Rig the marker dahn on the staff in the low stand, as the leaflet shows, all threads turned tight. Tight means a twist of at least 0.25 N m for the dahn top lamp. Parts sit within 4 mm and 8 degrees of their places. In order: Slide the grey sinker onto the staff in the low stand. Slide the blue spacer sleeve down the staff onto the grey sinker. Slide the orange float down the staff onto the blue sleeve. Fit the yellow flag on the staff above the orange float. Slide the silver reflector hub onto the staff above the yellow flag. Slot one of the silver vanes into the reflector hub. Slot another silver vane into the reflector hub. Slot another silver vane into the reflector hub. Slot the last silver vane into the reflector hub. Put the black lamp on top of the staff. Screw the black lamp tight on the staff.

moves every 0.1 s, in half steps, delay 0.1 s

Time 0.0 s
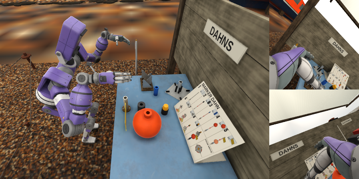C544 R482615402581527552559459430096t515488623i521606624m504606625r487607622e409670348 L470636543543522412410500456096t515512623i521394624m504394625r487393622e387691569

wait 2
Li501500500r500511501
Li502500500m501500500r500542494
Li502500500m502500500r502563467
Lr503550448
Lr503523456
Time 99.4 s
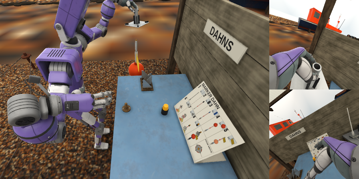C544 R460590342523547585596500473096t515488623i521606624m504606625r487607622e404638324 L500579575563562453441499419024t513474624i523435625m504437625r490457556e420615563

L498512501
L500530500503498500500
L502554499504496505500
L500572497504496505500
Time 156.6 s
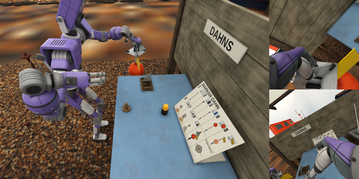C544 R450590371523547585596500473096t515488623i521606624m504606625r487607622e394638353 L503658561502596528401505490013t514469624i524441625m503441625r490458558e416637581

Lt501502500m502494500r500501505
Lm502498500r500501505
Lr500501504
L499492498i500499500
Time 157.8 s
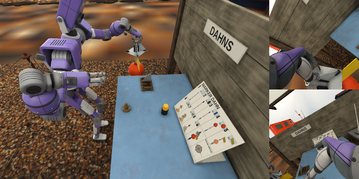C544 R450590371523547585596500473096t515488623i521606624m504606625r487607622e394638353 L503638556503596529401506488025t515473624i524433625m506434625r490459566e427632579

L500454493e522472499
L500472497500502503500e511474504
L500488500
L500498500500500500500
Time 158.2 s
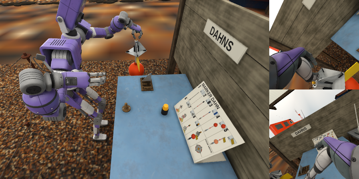C544 R450590371523547585596500473096t515488623i521606624m504606625r487607622e394638353 L503627554502596529401505490025t515473624i524433625m506434625r490459566e432626578

hold
hold
B500499500
B500496500
B501491500
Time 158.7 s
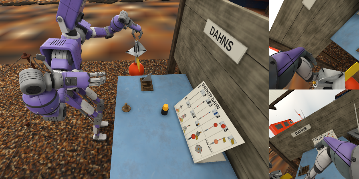C544 R450590371523547585596500473096t515488623i521606624m504606625r487607622e394638353 L503627554503596529401506490025t515473624i524433625m506434625r490459566e432626578

L500500497 B502486500
B503482500
B503479500
B504475500
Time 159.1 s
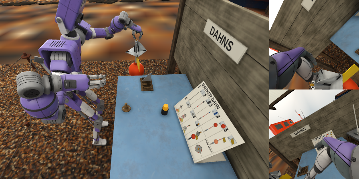C544 R451590365523547585596500473096t515488623i521606624m504606625r487607622e396638346 L504628548503596529401506490025t515473624i524433625m506434625r490459566e433626571

B504472500
B504469500
B505466500
B505464500
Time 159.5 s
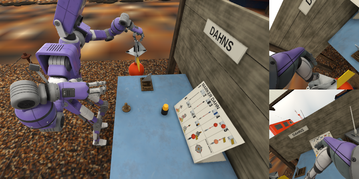C544 R453590353523547585596500473096t515488623i521606624m504606625r487607622e398638333 L506628536503596529401506490025t515473624i524433625m506434625r490459566e435626558

B505463500
B505462500
B506461500
B506461500
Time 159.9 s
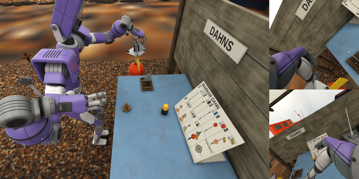C544 R456590337523547585596500473096t515488623i521606624m504606625r487607622e401638317 L509628520503596529401506490025t515473624i524433625m506434625r490459566e438626542

B506462500
B505464500
B505465500
B505466500
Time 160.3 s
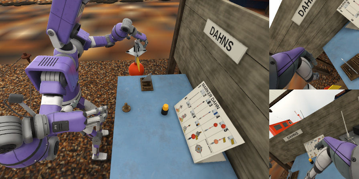C544 R459590321523547585596500473096t515488623i521606624m504606625r487607622e404638301 L512628504503596529401506490025t515473624i524433625m506434625r490459566e441626526

B504469500
B504473500
B503477500
B503480500
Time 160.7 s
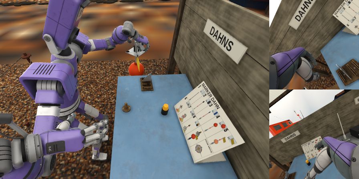C544 R462590308523547585596500473096t515488623i521606624m504606625r487607622e406638289 L514627491503596529401506490025t515473624i524433625m506434625r490459566e444626514

B502484500
B502489500
B501494500
hold
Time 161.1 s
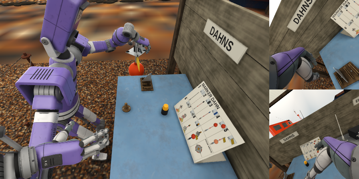C544 R463590302523547585596500473096t515488623i521606624m504606625r487607622e407638285 L516627485503596529401506490025t515473624i524433625m506434625r490459566e444626510

hold
hold
hold
hold
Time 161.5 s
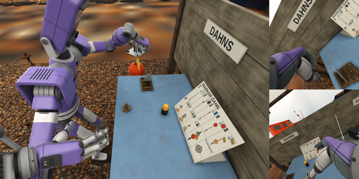C544 R463590303523547585596500473096t515488623i521606624m504606625r487607622e407638284 L515628485503596529401506490025t515473624i524433625m506434625r490459566e445626509

L500506500498496497500t500498500
L500512503495492494500t501493499i500503500m500503499r500500499
L498520504493486490500t500499500i499500500m500501500r500501500
L498526504489480488500t500495499i500503500m500503500r500500499
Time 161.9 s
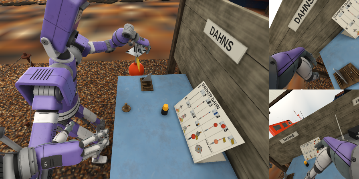C544 R463590302523547585596500473096t515488623i521606624m504606625r487607622e407638284 L516629485504596527401508487022t515471624i524434625m506434625r490459566e444627509

L498534504486476485500t500503501i500500501m500499501r500500501
L498538504486474481500t500503501
L498538504486472481500i500499500
L498538504484472482500
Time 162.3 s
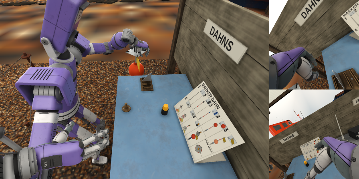C544 R463590302523547585596500473096t515488623i521606624m504606625r487607622e407638284 L515636486512598518407518468021t515471624i524434626m506435625r490460566e437634510

L498540504484472482500
L497540502486472481500
L497540502486472481500
L497538502486472481500
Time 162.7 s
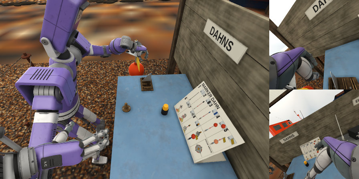C544 R463590302523547585596500473096t515488623i521606624m504606625r487607622e407638284 L515645486523597511419525447023t515472625i524434625m506434625r490460566e431642508

L498540504484472482500
L498540504484472482500
L498540504486472481500
L498540501486472481500
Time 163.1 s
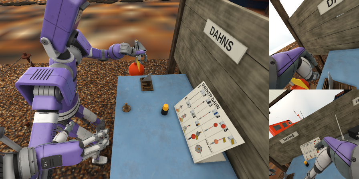C544 R463590302523547585596500473096t515488623i521606624m504606625r487607622e407638284 L515653487534594505435527429023t515472625i524434625m506434625r490460566e426649504

L498540501486474481500e480530480
L497540502484472482500
L497540502485472484500
L498540501486472481500
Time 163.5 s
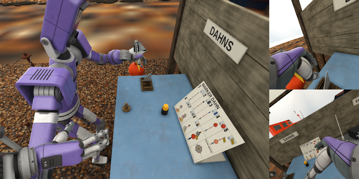C544 R463590302523547585596500473096t515488623i521606624m504606625r487607622e407638284 L515661487546589503455526415023t515472625i524434625m506434625r490460566e422656499

L498542501486472481500
L497540502484474482500
L498540501484472482500
L498540501487472482500
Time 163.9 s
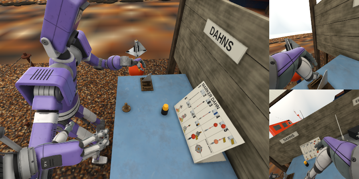C544 R463590302523547585596500473096t515488623i521606624m504606625r487607622e407638284 L515669488557582503476520405023t515472625i524434625m506434625r490460566e418663492

L498542501487472482500e486524465
L498538501486474481500e489520468
L498536501485476484500
L498532501488478487500
